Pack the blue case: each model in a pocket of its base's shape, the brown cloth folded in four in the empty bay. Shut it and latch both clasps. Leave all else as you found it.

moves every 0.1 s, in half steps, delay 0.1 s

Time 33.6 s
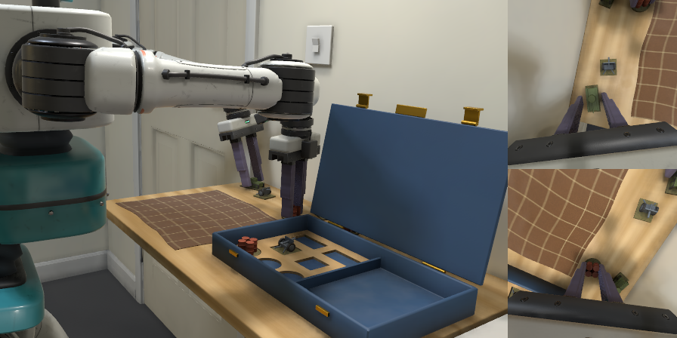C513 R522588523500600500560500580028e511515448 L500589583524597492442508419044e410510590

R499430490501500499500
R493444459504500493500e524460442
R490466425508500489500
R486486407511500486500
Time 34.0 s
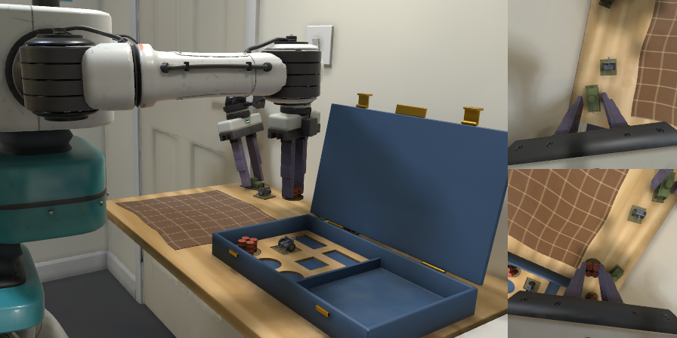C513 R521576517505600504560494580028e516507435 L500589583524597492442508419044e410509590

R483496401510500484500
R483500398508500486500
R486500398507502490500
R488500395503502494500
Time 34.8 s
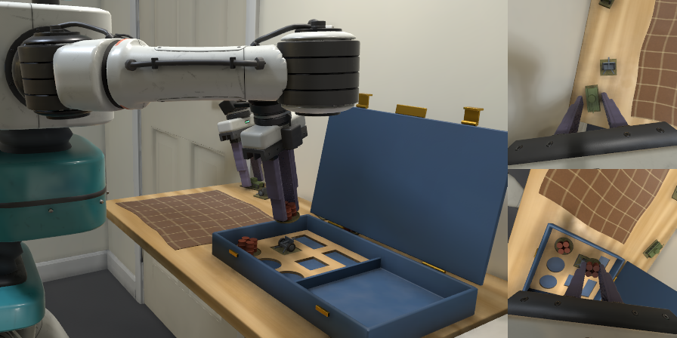C513 R516574471516598512558481579028e514507386 L500589583524597492442508419044e410509590

R501502391486500520500
R501504400486500520500
R503508412487500516500
R501516442490500510500
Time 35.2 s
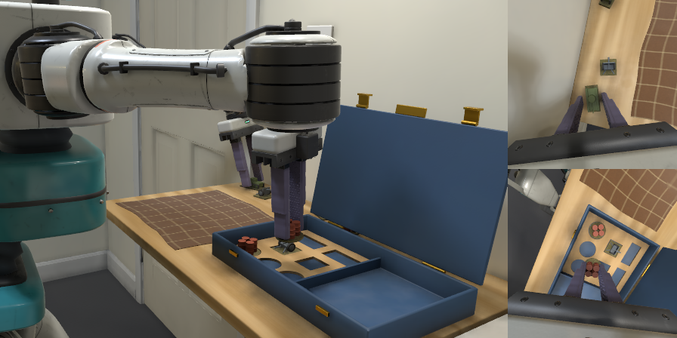C513 R516575448503600503560496580028e506509370 L500589583524597492442508419044e410509590

R500524475
R499518493
hold
hold
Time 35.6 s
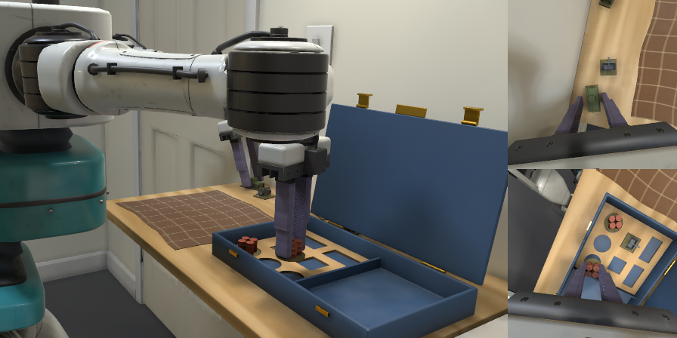C513 R516579443500600500560500580028e505510369 L500589583524597492442508419044e410509590

R501508501
R501518501
R500528500503500500500
R500534500
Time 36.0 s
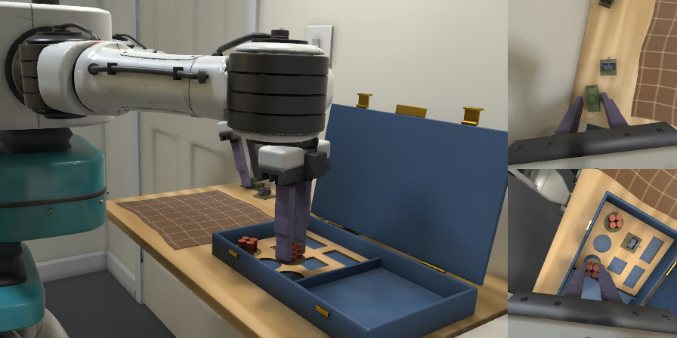C513 R516581443500600500560500580028e505511368 L500589583524597492442508419044e410509590

R500530500
R500522500
R500514500
R500512500
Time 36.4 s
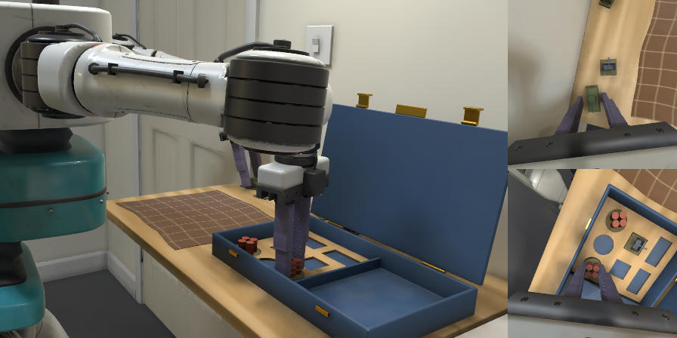C513 R516587443500600501560499580028e505513368 L500589583524597492442508419044e410509590

hold
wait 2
R500500500500500500510 L500500500500500500460
L500500500500500500460
L500500500500500500460
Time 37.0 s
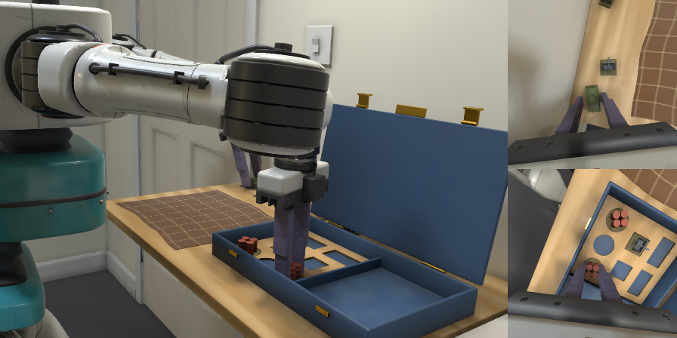C513 R516589443500600501560499580028e505513369 L500589583524597492442508419044e410509590

hold
hold
L500500500500500500472
hold
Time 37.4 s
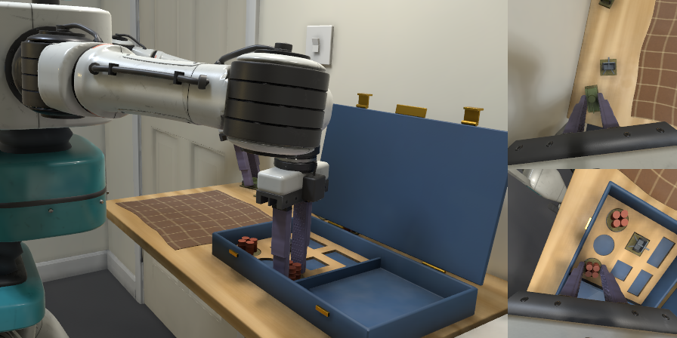C513 R516589443500600501560499580038e505513369 L500589583524597492442508419026e410509590

hold
R500494500 L500494500
R500484500 L500482500
R503466497 L501460499
R510444493e496478493 L500436497e500488500
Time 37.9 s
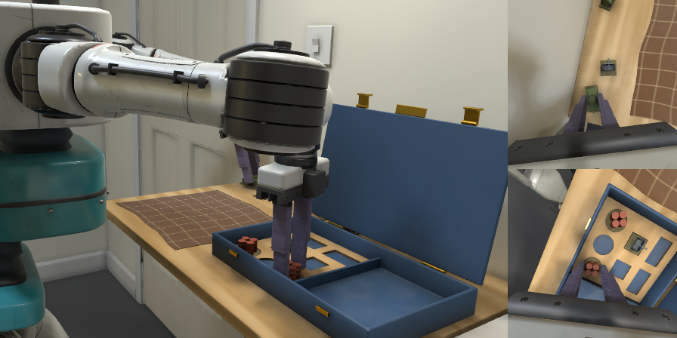C513 R516585443500600501560499580038e505512368 L500584583525597492442508419026e409507590

R520434486500500500507 L504432473499504501500e501472496
R528434477 L510454436499510501500e516468490
R528448477499500501510 L517476407500514500500
R523470483 L518494397500516500500
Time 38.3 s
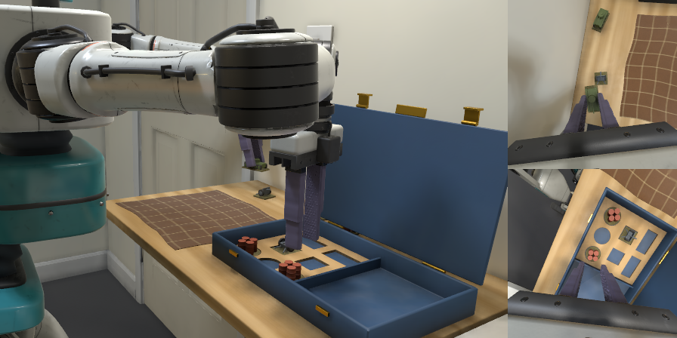C513 R521571439500600501560499580038e503508366 L502574570524597490437507423026e412502588

R514486491 L520498395500516500500
L518498394499516501500
L520498395497516500500
R500500500 L522500395499514499500
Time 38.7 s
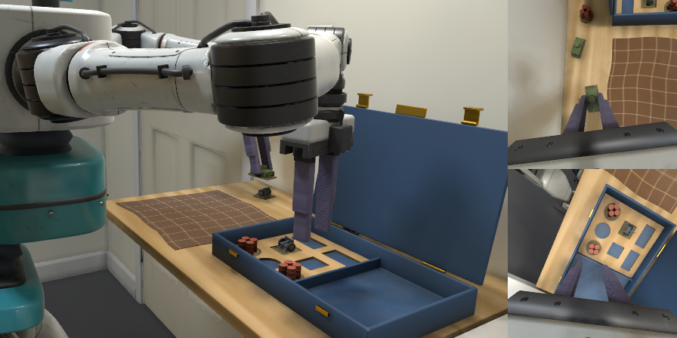C513 R523569438500600501560500580048e503508365 L506573547522597487428507431026e422502583

L527500397500512500500e554490460
L529500397500510500500e559490452
L531498398499508499500e556494449
L532498400499506499500
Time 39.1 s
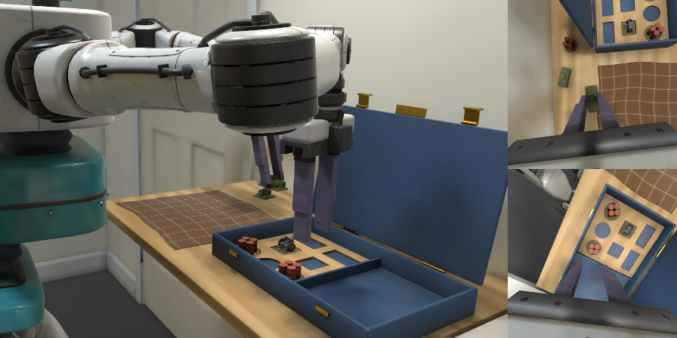C513 R523569437500600500560500580048e503508365 L512574524521597485423507437026e435500572

L535498402499506499500
L535500400500506500500
L535500400500506500500
L535498400499506499500
